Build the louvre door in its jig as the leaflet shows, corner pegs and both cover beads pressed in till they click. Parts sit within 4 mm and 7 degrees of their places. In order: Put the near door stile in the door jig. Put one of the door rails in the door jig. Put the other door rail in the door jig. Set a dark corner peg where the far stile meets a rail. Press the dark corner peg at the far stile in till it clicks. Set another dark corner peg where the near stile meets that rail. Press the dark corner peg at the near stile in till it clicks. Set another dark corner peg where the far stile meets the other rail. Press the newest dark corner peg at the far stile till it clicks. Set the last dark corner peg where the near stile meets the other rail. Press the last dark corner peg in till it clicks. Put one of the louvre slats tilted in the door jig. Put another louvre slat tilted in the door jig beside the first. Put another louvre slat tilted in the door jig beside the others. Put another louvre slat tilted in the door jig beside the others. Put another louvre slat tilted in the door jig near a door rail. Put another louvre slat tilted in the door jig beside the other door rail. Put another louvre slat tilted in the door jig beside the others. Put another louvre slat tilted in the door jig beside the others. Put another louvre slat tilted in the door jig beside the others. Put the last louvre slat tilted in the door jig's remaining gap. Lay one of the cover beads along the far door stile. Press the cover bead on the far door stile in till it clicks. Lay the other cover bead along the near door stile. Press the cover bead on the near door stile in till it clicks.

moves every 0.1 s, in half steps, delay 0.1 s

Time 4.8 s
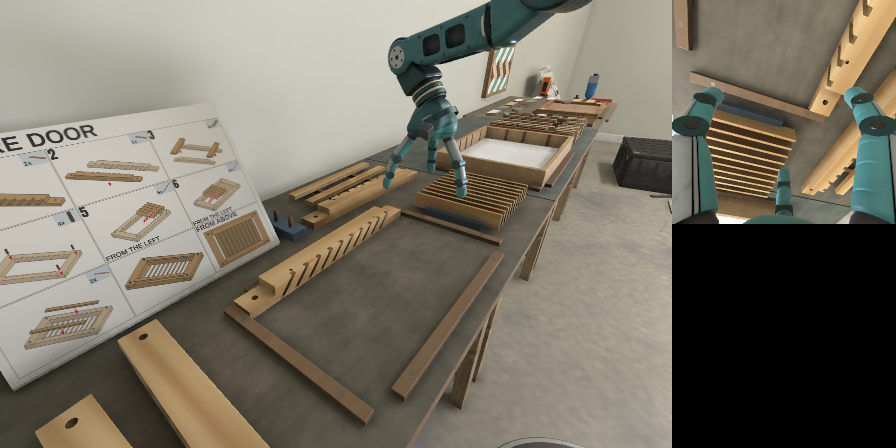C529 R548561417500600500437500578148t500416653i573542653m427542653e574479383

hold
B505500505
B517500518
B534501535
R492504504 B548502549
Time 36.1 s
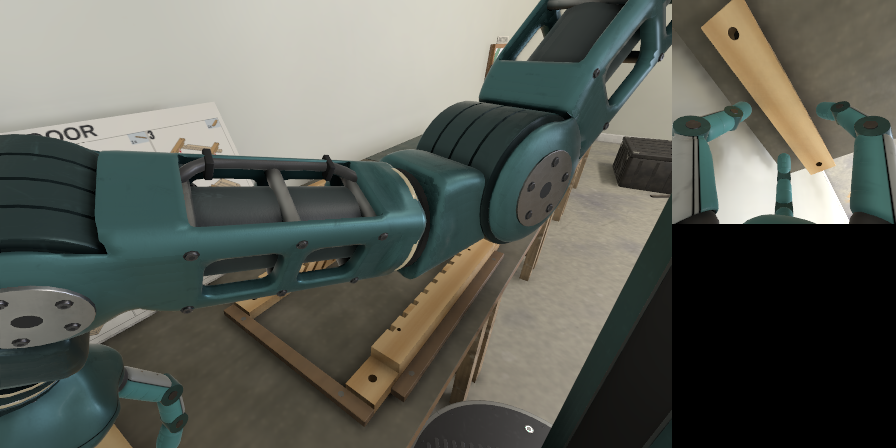C529 R455573282501600501599499489086t500448652i544525652m456525653e529519312

hold
hold
hold
hold
R502514501
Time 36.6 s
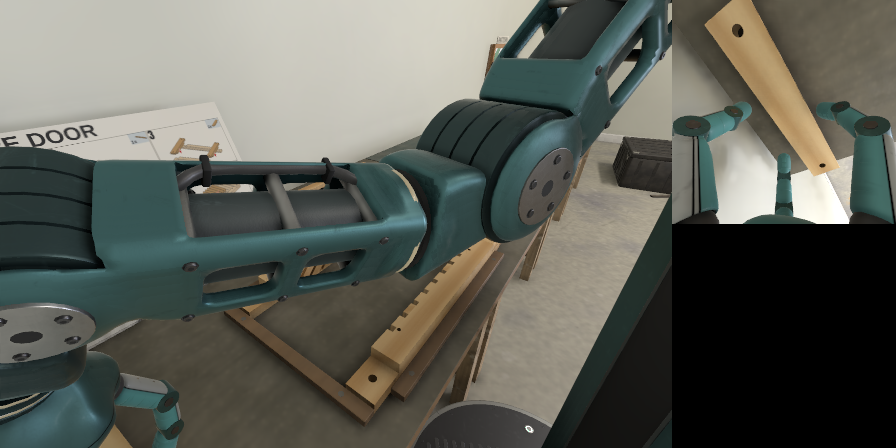C529 R454573282500600500599500489086t500448652i544525652m456525653e530519312

R502528501t500503500i498499500m502499500
R502534501t500508500i493496500m507496500
R499530502t500512500i490494500m510494500
R499520502t500512500i490494500m510494500
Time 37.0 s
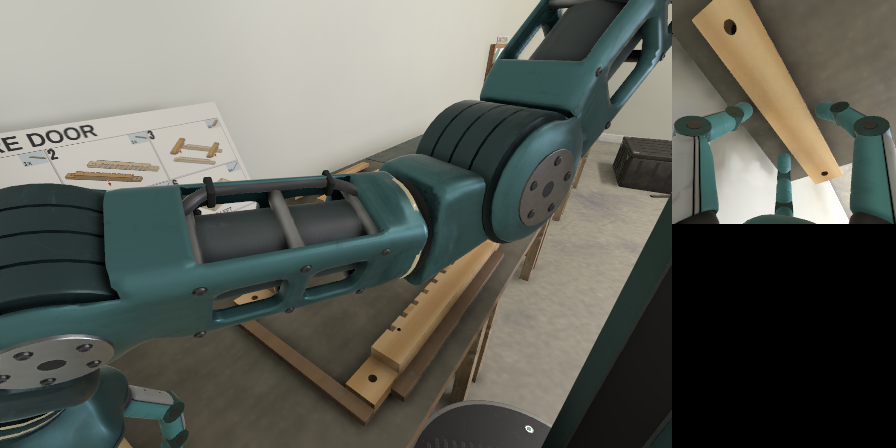C529 R455578282500600500599500489077t500454652i541523652m459523653e530519312

Rt500501500i499499500m502499500
R500500500499498502500t500502499i495497499m504498499
Rt500505499i491495498m507496498
Rt500507498i488493497m510494497
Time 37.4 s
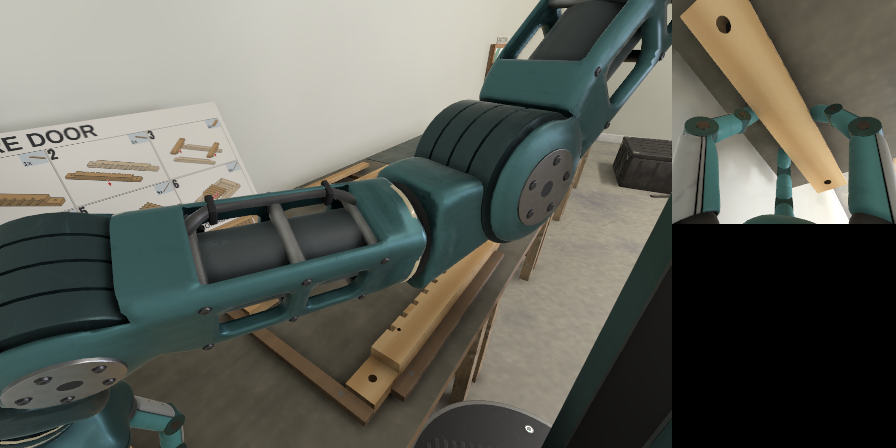C529 R454580282500600500599500490066t500459652i537521652m465520652e530519312

hold
R500500500t500508498i485491496m510494497
Rt500507499m509495498
Ri486492497m509495498
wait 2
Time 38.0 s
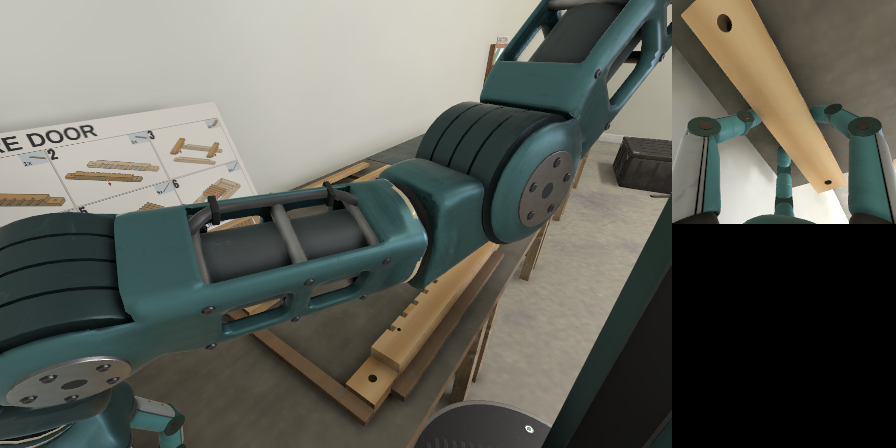C529 R454580282500600500599500490060t500464652i537522652m469518652e530519312

R500488500
R503474505
R520466529498502499500
R538468558
R555474582498504499500
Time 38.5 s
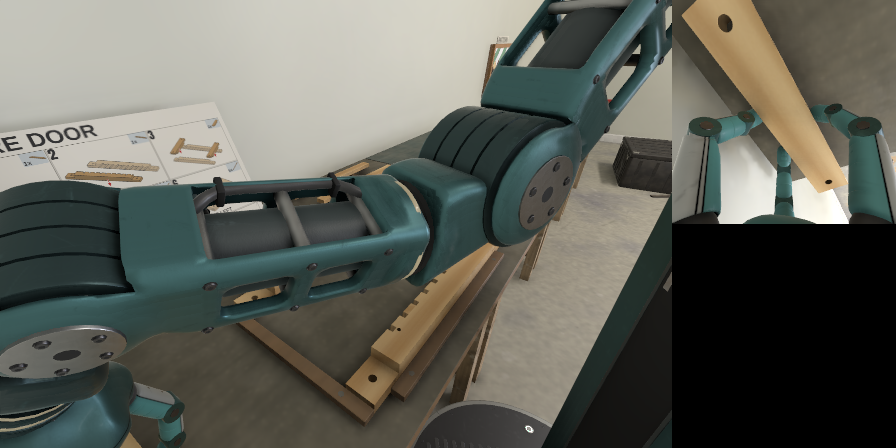C529 R457575286500600499599500489059t500464652i538522653m470517651e534524316

R562480593
R565488595500504497500
R565492595500504497500
R565496595500504497500
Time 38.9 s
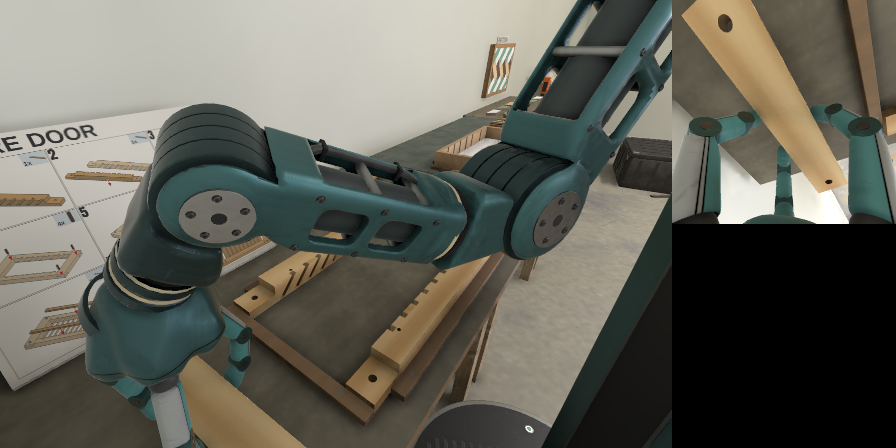C529 R468572302500600498599500487059t500465652i538522653m470517651e544532325

R566498594500504497500
R560496589
R555496579501504498500
R539498557
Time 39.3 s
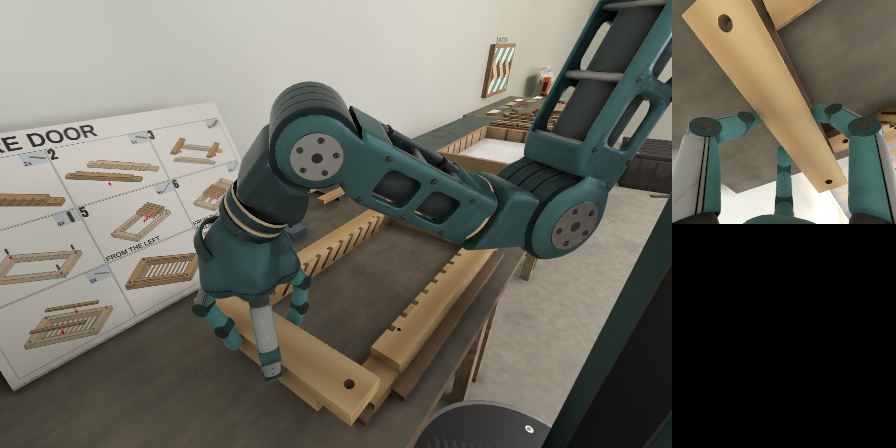C529 R481571321501600498599499485059t500465652i538522653m470517651e557538334

R525500536
R510500516
hold
hold
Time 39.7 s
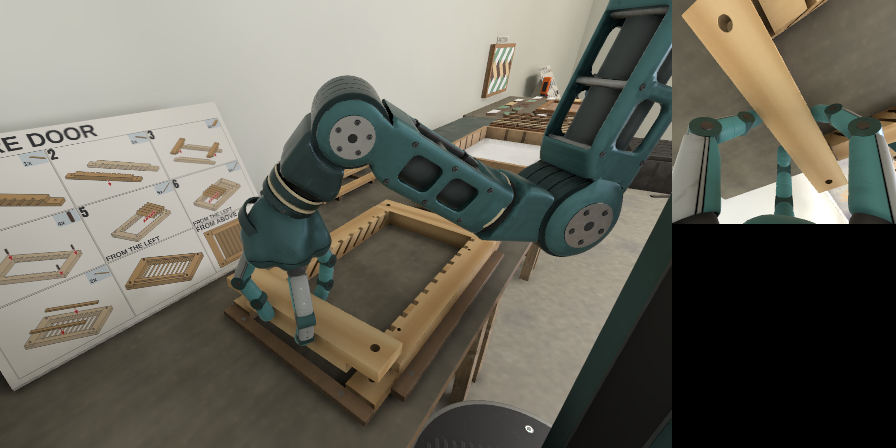C529 R487571329501600498599499483059t500465652i538522653m470517651e563540337

R500498500
hold
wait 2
R499512502500502497500
R499522502499502494500
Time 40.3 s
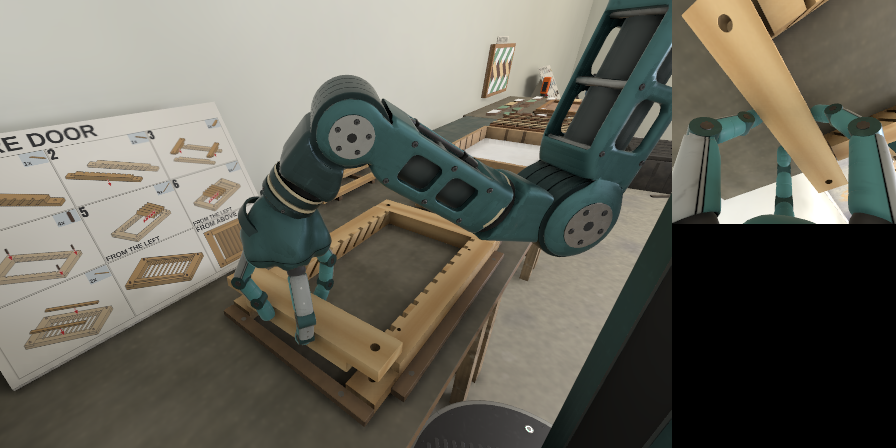C529 R487571329501600498599498483059t500465652i538522653m470517651e563540337

R499526502499502494500
R500522500
R499514502
R498506503
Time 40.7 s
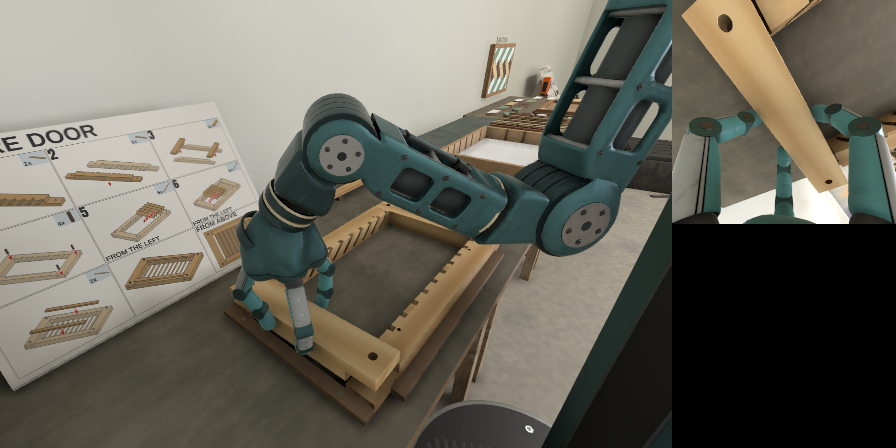C529 R487576329505600498598495482059t500465652i538522653m470517651e563540337

hold
R498498503
R500500503503500502500
R502500501505500504500
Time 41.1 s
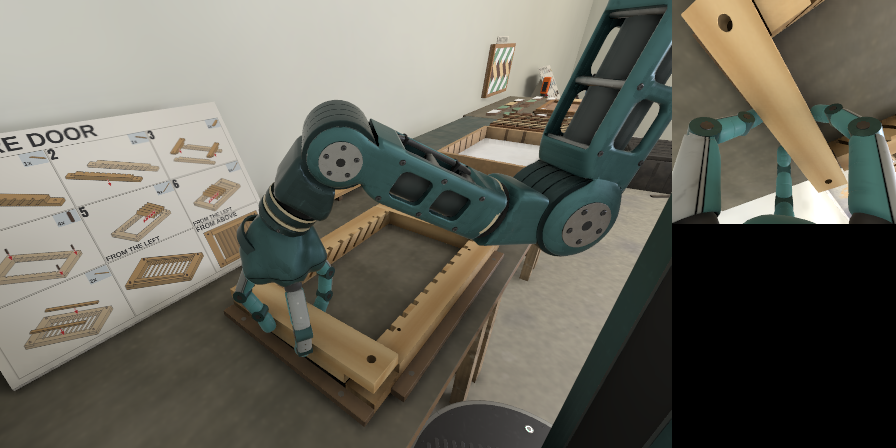C529 R486576330504600498598495482059t500465652i538522653m470517651e563540337

R504502501505500504500
R504502501502500504500
R503506500
R500508500502500501500
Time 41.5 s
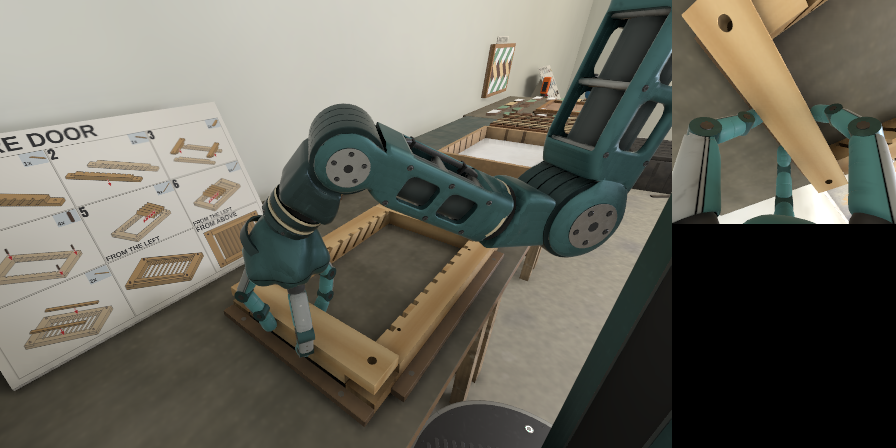C529 R487577330501600500598499482059t500465652i538522653m470517651e565540338

R500512500
R501512498
R501508498
hold
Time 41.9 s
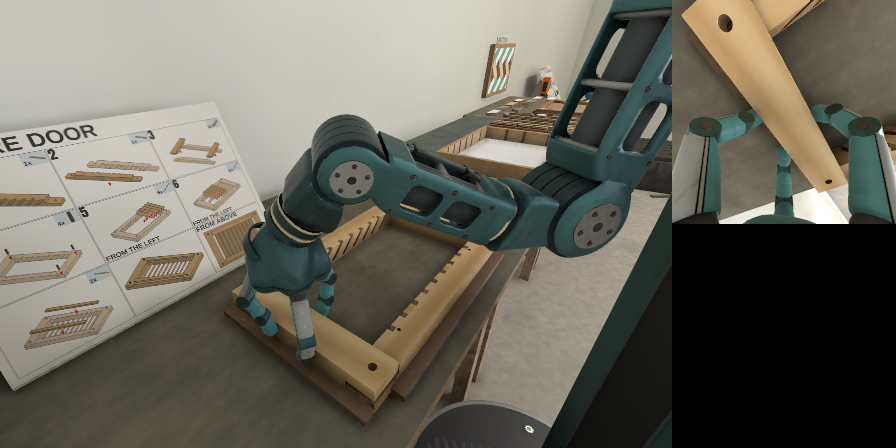C529 R487580330501600501598499482059t500465652i538522653m470517651e566540338

R500500500
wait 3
Rt500503499i487492497m506497498
R500498500t500497500i493496499m499501500
Rt500490501i501501500m491505501
Rt500488501i504502500m489507501
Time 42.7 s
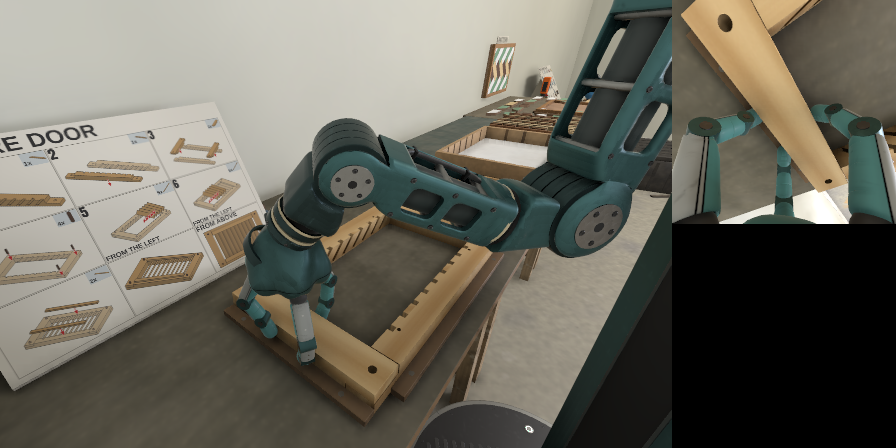C529 R487580330501600501598499482063t500461652i538522653m468519652e566540338

R500498500t500489501i504503500m488507501
Rt500495500m494504500
R500498500m498501500
R500488500
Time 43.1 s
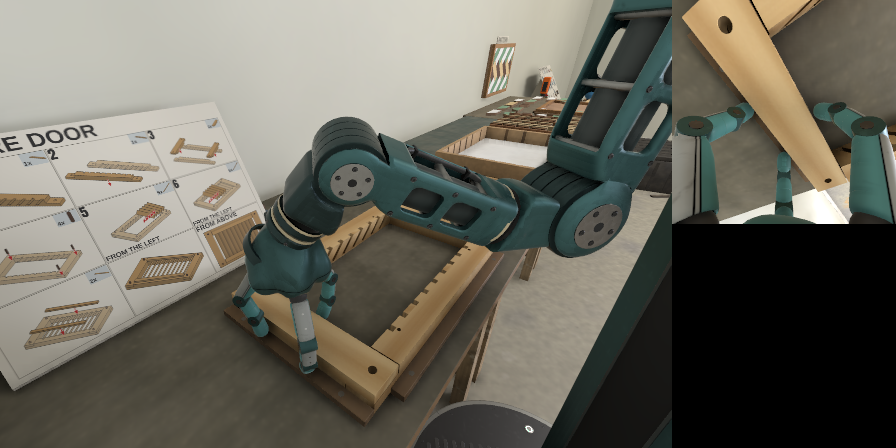C529 R487579330501600501598499482081t500451652i542524653m458525653e566540338

R499474504t500503500i497498500m502499500
R495454522499506502500t500508500i492496500m507496500
R491442544499514504500t500512500i489494500m510494500
R487444571499522504500t500512500i489494500m510494500
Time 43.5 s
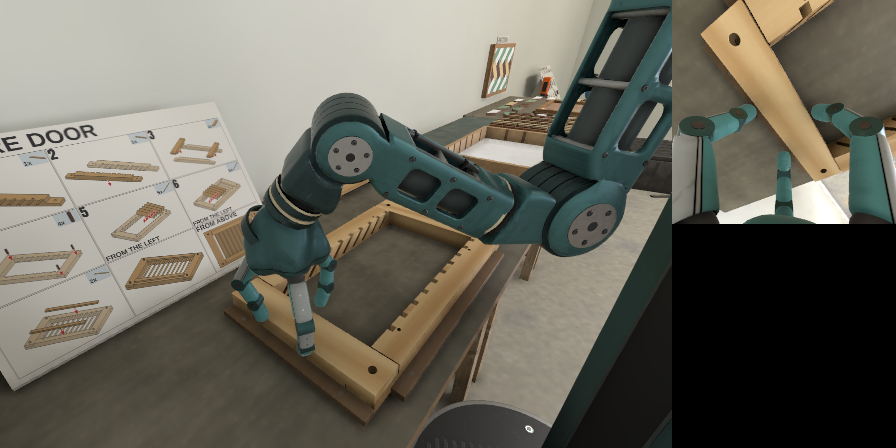C529 R486571334499600500597501478067t500459653i536521653m463521653e564540338

R484458594501526506500t500512500i489494500m511494500
R484472607501530506500t500512500i489493500m511494500
R487484612501530506500t500512500i488493500m511494500
R489494614501530506500t500505500i494497500m510494500
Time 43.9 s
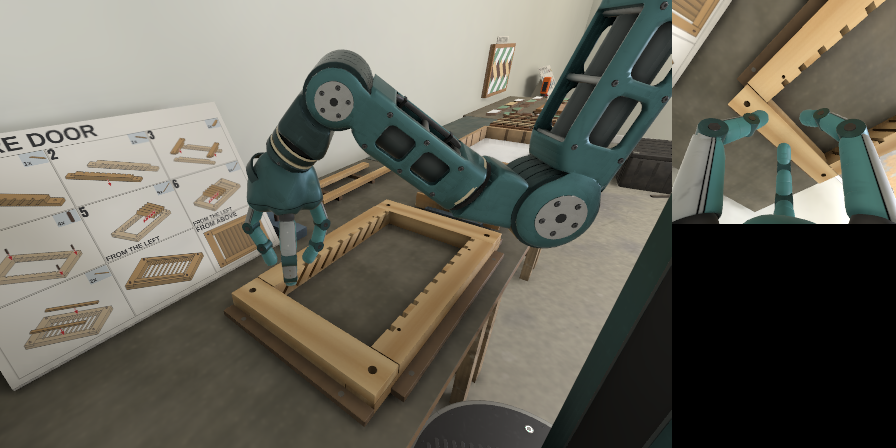C529 R483565355496600500591504458037t500474653i523513653m475514653e559539342

R489498614502530507500t500505500i495497499m505497500
R487502612502530507500t500501500i497498499m502499499
R487504612501530506500t500509497i489494495m508495496
R486510611501530506500t500502500i499499500m502499500
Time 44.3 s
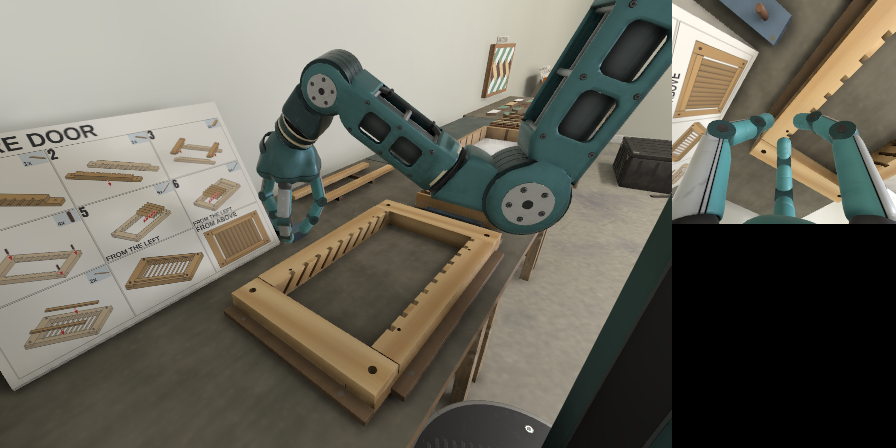C529 R480565378492600501580508440024t500479652i516509652m482510652e556538348

R484514610501528506500t500506498i494496497m507496497
R482522600502526504500t500498501i504502502m498501502
R481524588502522504500
R484522562500516503500
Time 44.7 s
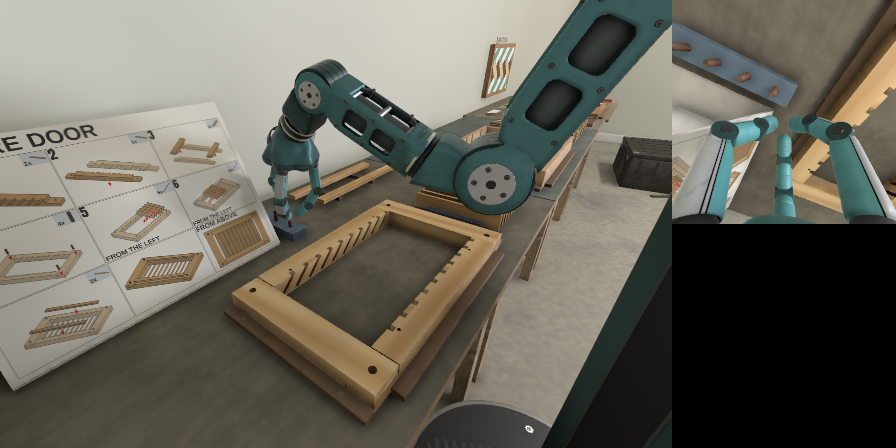C529 R477568397490599503568509428018t500482651i514508651m485509651e552535354

R490516538500510503500
R495508516
hold
hold
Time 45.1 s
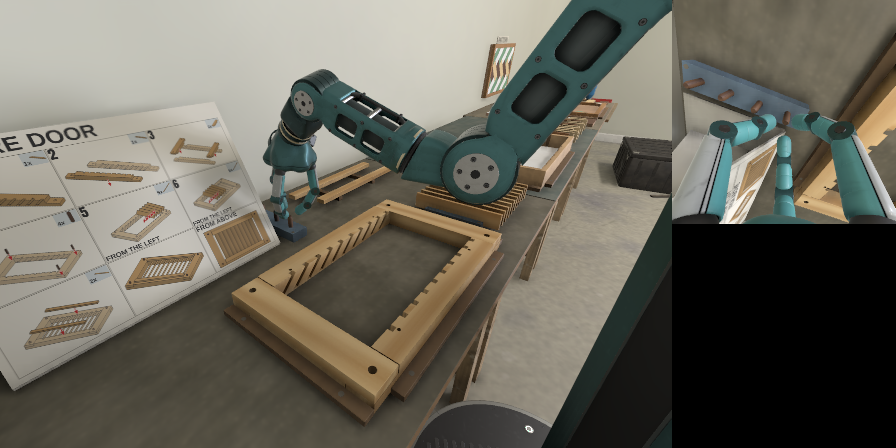C529 R476571405488599503564510423023t500480652i517510652m483510653e549534358

hold
hold
R500512500501500498500
R501522498t500502500i498499500m503498500
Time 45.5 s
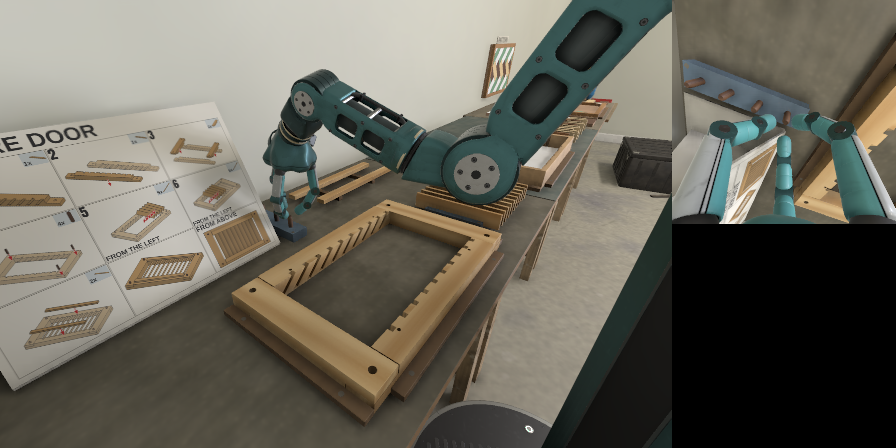C529 R476572405488599504564510424023t500480652i517510652m483510653e549534358

R501528498t500504500i496498500m505497500
R501524498502500501500
R500516500t500504500i496498500m505497499
Rt500504500i496498500m505497499
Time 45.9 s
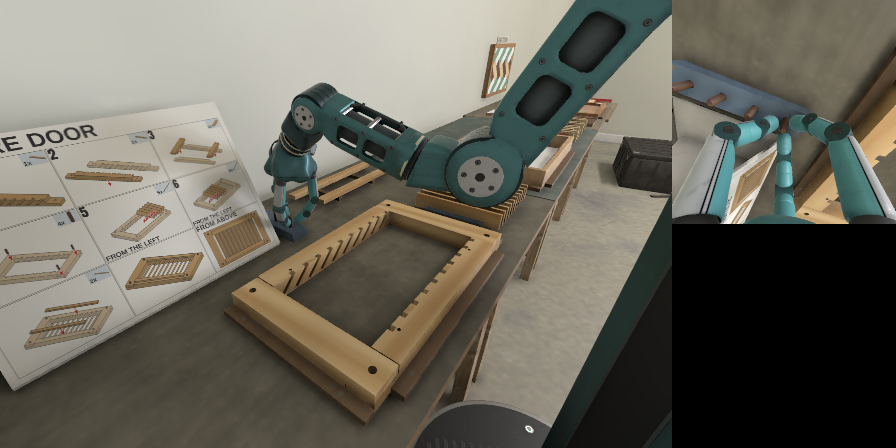C529 R476576404488599504564511424014t500484652i514508652m488507653e550534357

Rt500504500i496498500m504497500
Rt500504500i496497500m504498500
Rt500501500i499500500m501500500
Rt500504498i493496496m506497496
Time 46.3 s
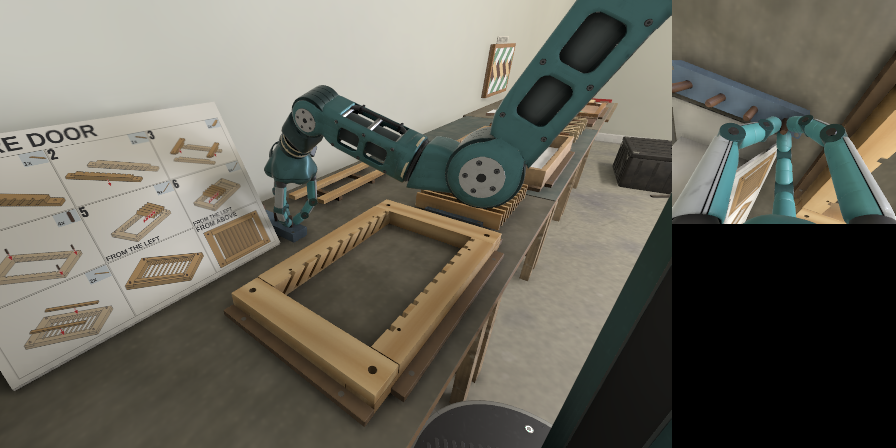C529 R476576404488599505564511424007t500487653i511506653m491505653e550534357

Rt500509495i487493492m512493492
Rt500512493i484491489m516491489
hold
hold
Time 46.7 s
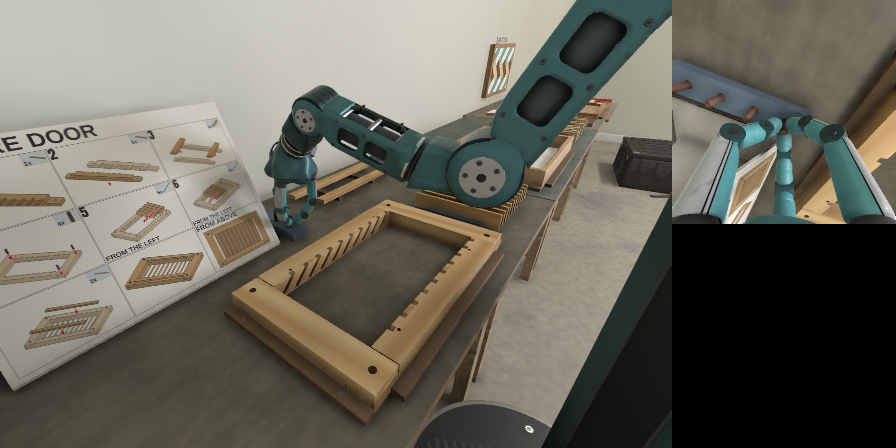C529 R476576404488599505564511424004t500489651i510506652m492504651e550534357

R500488500m514492491
R500476497500502500500
R496462486500506500500
R494454469498510499500
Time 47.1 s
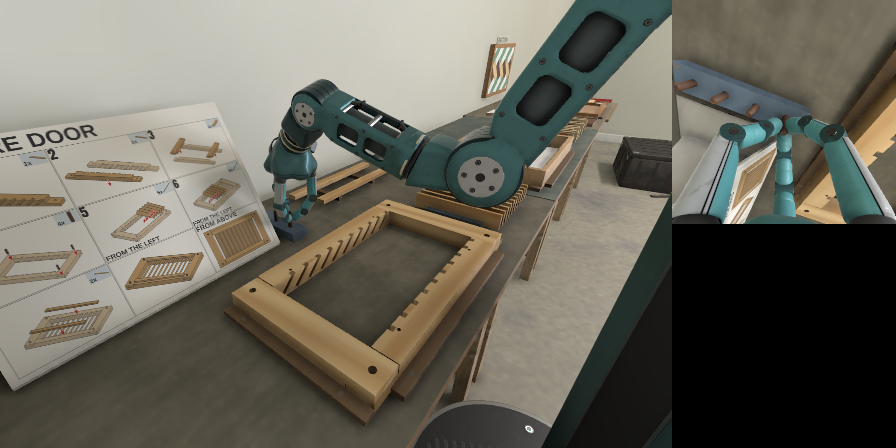C529 R476572403488599505562511423004t500489651i510506652m492504651e549534357

R489454443498518496500
R484462418497526495500
R479472401495530493500
R480482397495532493500
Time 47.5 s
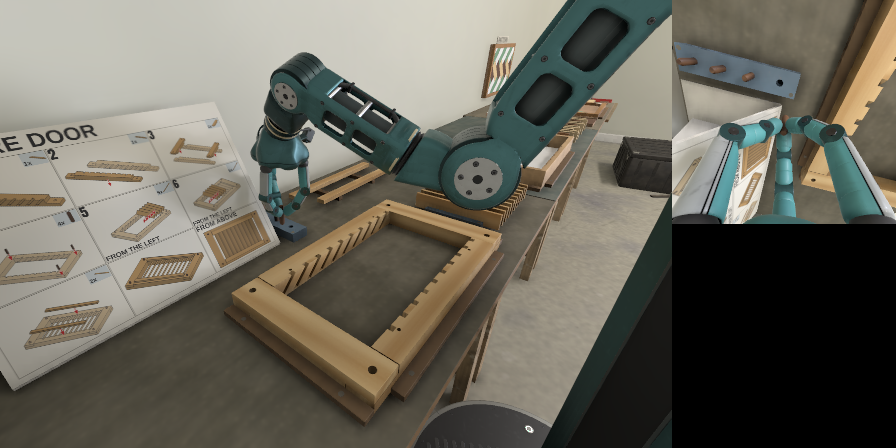C529 R473564388492600504549508413004t500489651i510506652m492504651e544533352

R481488398495532493500
R481492398495532493500
R483498397495532493500
R481502398495532493500
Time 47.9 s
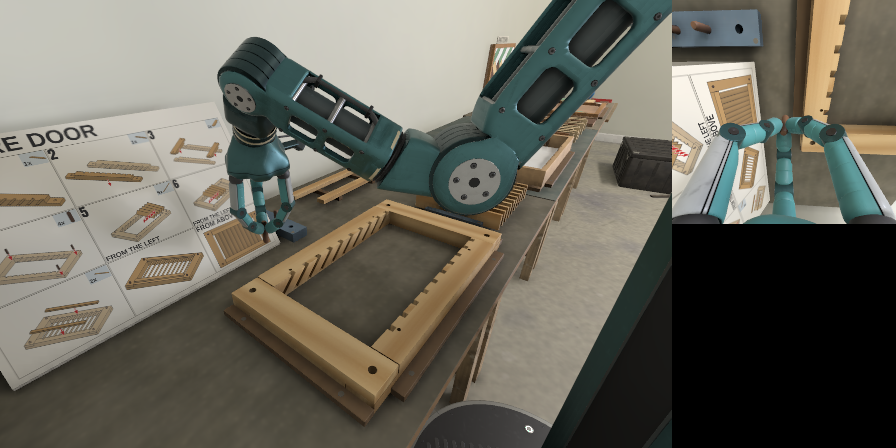C529 R469563367496600503528503404004t500489651i510506652m492504651e537530344

R484512408497530495500
R485518422497526495500
R490520446497516498500
R494512469497510498500
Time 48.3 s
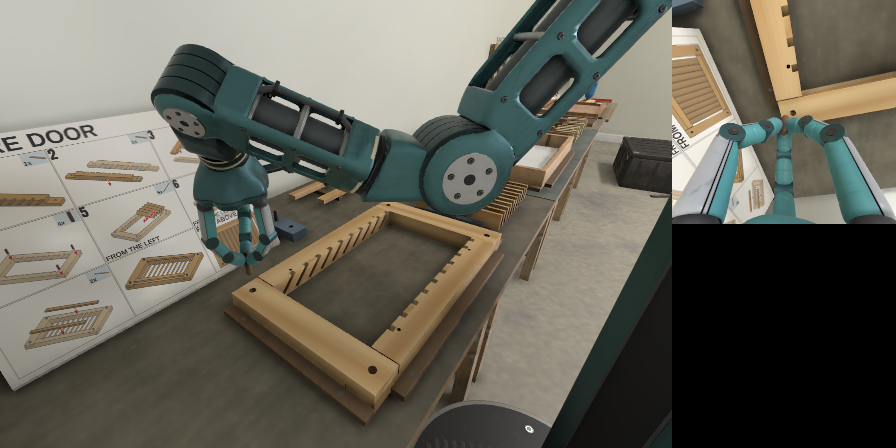C529 R466566351500600501510501401004t500489651i510506652m492504651e531526337

R498508486
hold
hold
hold
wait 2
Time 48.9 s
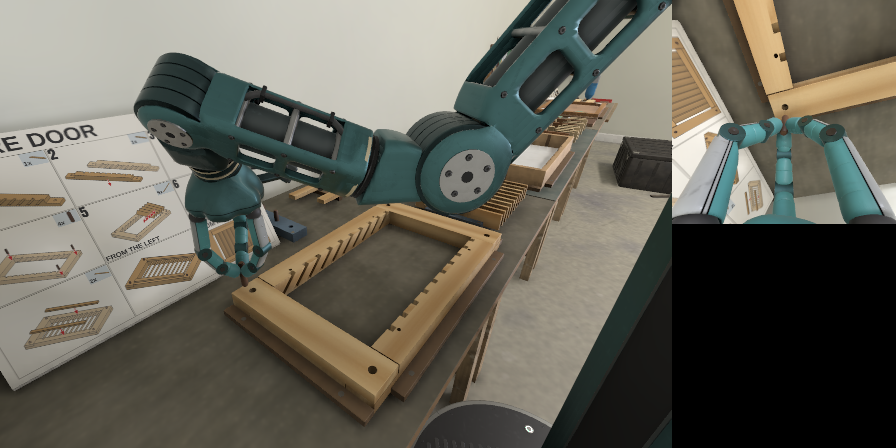C529 R466567349501600500508500400004t500489651i510506652m492504651e531525336

hold
R506502502502500504500
R511504506502500507500
R513506506503500510500
R512508504504500508500
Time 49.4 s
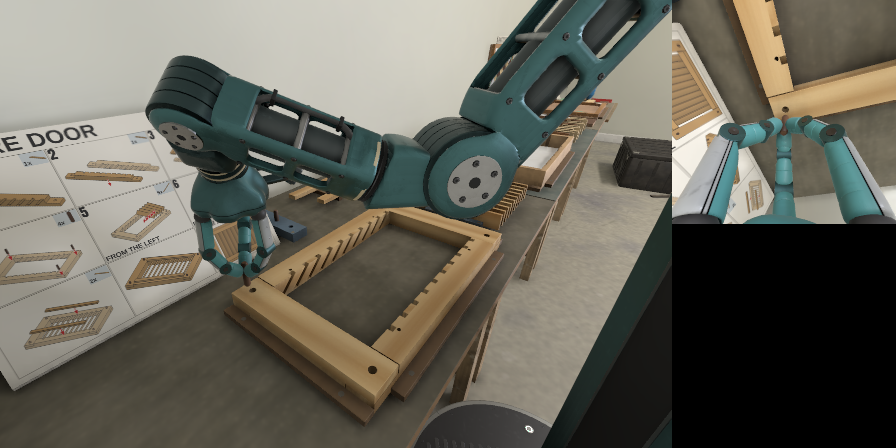C529 R467567350496600501508502400004t500489651i510506652m492504651e534528337

R508510503
R502514501
R499518502
R500520503
